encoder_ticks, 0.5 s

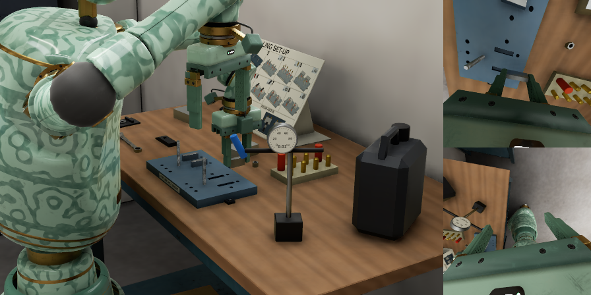R joints 149 67 -100 112 -120 147 -152, 397 -334 333, -1 0 -100, -61 -79 0, 110. L joints 105 35 -99 121 117 -99 60, 423 115 71, 0 0 -100, 83 55 0, 42. Torso joints 224. Base. Camera 434 -1515 716, -3 94 -35, 100 3 -1
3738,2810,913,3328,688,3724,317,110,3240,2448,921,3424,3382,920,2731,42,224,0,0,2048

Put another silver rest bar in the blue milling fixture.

3738,2811,914,3328,689,3724,317,110,3212,2369,905,3430,3336,941,2783,32,224,0,0,2048
